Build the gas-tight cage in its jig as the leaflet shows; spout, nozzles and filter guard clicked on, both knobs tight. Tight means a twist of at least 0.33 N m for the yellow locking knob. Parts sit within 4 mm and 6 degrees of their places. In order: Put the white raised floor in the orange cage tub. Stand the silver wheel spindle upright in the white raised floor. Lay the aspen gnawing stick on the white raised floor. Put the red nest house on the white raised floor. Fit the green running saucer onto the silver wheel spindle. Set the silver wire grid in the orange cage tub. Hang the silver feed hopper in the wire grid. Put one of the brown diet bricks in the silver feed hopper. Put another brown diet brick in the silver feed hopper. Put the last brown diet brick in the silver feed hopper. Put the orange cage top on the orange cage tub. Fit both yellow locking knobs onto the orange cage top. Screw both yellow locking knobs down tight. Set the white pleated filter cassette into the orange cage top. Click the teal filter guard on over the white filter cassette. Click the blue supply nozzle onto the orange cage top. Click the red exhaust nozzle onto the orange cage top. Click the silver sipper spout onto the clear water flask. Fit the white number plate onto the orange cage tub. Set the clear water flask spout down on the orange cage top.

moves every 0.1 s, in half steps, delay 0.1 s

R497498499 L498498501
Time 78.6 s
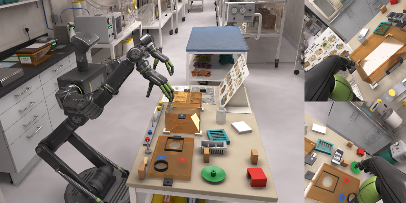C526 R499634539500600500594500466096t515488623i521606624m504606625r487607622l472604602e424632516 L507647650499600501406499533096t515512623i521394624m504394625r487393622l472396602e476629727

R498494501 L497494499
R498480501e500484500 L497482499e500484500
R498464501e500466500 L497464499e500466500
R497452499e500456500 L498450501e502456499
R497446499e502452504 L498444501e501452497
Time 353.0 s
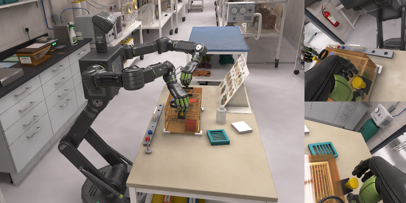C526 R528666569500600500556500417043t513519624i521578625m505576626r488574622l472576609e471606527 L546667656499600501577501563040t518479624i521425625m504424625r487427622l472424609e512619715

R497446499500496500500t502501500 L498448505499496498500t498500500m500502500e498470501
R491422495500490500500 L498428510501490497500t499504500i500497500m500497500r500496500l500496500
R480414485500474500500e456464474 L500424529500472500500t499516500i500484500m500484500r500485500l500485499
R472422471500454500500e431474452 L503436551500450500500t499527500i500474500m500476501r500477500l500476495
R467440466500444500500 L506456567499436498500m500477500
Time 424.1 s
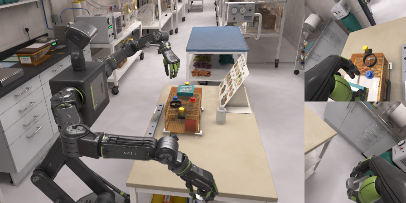C526 R527670418500600501600500491026t515527624i524568625m506568625r490543556l478542551e429621434 L516639618499600500452500588034t515478624i524429625m506429625r490459566l478461559e455616687

hold
hold
hold
Rt502518495i498489497 B500500502
B500500508
B500500518
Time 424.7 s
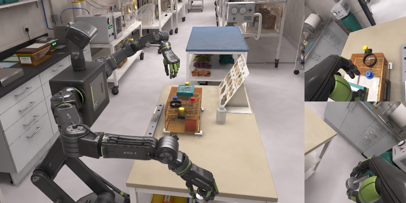C526 R528670419500600501600500492026t516527624i524568625m506568625r490543556l478542551e430621435 L516639619499600500452500588034t515478624i524429625m506429625r490459566l478461559e454616687

B500500528
B500500536
B500500544
B500500553
B500500560
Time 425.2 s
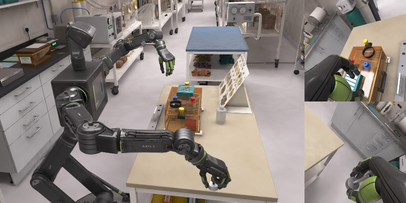C526 R543670434500600501600500502026t516527624i524568625m506568625r490543556l478542551e443621438 L509639631499600500443500582034t515478624i524429625m506429625r490459566l478461559e440616692

B500500565
B500500570
B500499575
B500499579
B500500581
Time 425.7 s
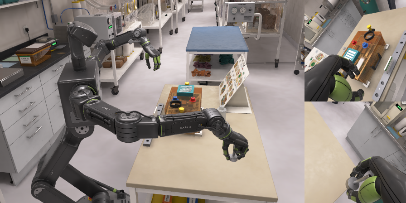C526 R571670473500600501596500527026t516527624i524568625m506568625r490543556l478542551e473621453 L489639656499600500424500565034t515478624i524429625m506429625r490459566l478461559e407616698

Rt500518494 B500500581
B500500582
B500500580
R497498499t501519494i498488497m500491497 B500500578
Rt502521494m500490497 B500500575
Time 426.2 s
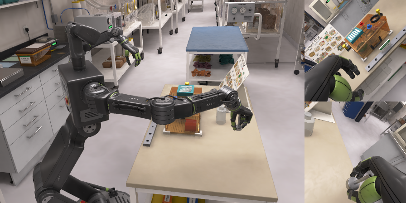C526 R590670529500600501583500555026t515527624i524568625m506568625r490543556l478542551e503621480 L457639679500600500408500539034t515478624i524429625m506429625r490459566l478461559e366616693

Rt502522493i498487496 B500500571
B500500564
Rt502521493 B500500558
Rt502520494i498488497m500491497 B500500551
B500500543
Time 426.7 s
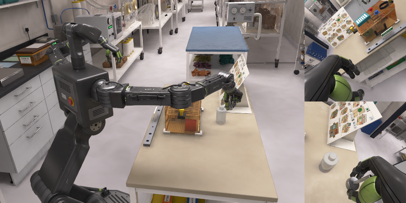C526 R592670578499600501567500574025t515527624i524568625m506568625r490543556l478542551e521621509 L426639689500600499401500515034t515478624i524429625m506429625r490459566l478461559e334616681

B500500535
Rt502519495i498489497m500492497 B500500526
Rt501518495 B500500516
Rt501517495i498490497 B500500507
Rm500493497
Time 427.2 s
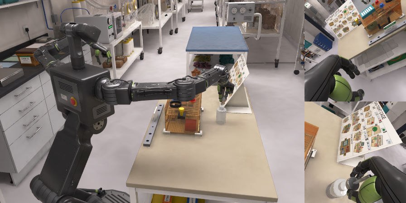C526 R589670602499600501557500582026t515527624i524568625m506568625r490543556l478542551e527621524 L410639692500600499400500502034t515478624i524429625m506429625r490459566l478461559e320616672

hold
hold
Rt502519494i498489497m500492497
Rt502521494i498488497m500491497
hold
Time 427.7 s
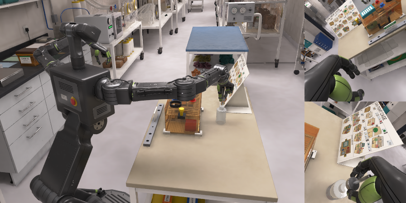C526 R589670602499600501557500582026t515527624i524568625m506568624r490543556l478542551e527621524 L410639691500600500400500502034t515478624i524429625m506429625r490459566l478461559e320616672

hold
R500504496501500502500
R502514495502500504500t502520494
R502526495t502519494
R499532498m500492497
